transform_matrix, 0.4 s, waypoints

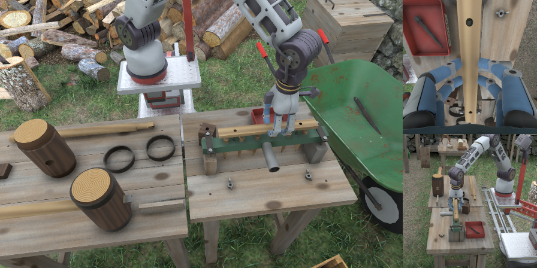R 733 404 167, 0 -1 -100, 100 1 0, 24, tips 19 -19 146, 18 21 146, -18 20 146, -18 -20 146. Base. Camera 1194 147 739, -63 5 -78, 11 99 -3
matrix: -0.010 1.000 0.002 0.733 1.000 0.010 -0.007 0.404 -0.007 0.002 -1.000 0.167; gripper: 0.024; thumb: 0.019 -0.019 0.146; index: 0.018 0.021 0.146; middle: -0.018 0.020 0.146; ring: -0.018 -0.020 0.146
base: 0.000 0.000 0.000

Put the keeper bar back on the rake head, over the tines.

matrix: -0.010 1.000 0.002 0.730 1.000 0.010 -0.008 0.404 -0.008 0.002 -1.000 0.167; gripper: 0.009; thumb: 0.019 0.000 0.137; index: 0.018 -0.008 0.133; middle: -0.018 -0.009 0.132; ring: -0.018 0.008 0.133
